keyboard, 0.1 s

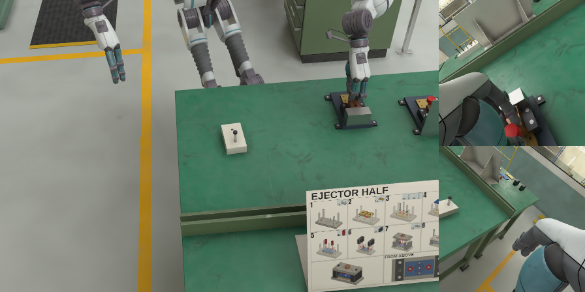R -378 1062 1405, 0 100 0, 39 0 -92, 119, tips 21 -14 152, 30 130 154, 6 130 155. L 455 1241 1448, 1 100 0, -16 0 99, 18, tips 25 -37 153, 34 -75 154, 8 -77 154. Base. Camera 1326, -2 72 69, 100 2 0

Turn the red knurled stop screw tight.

L> s1 e7 x15
